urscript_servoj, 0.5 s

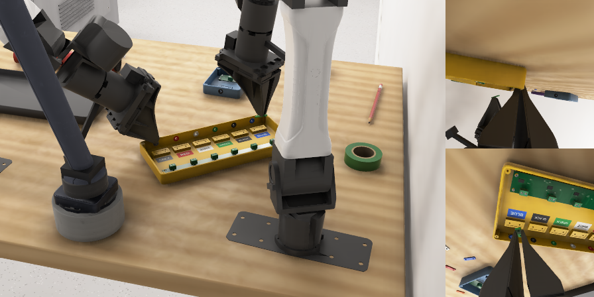R joints 29 5 113 56 84 -41, 313 -172 58, 5 15 -99, -94 34 1, 6. L joints 73 -8 149 -10 111 18, 207 -5 24, 55 -56 -62, 71 70 0, 2. Camera -581 -400 556, 80 27 -53, 33 -95 1
servoj([0.5052, 0.0937, 1.9636, 0.9731, 1.4647, -0.7096]) # right
rq_move(235) # right
servoj([1.2668, -0.1330, 2.6025, -0.1780, 1.9392, 0.3062]) # left
rq_move(247) # left

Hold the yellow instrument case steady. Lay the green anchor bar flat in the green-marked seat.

servoj([0.5763, 0.0554, 2.0034, 0.9891, 1.2723, -1.2677]) # right
rq_move(252) # right
rq_move(255) # left
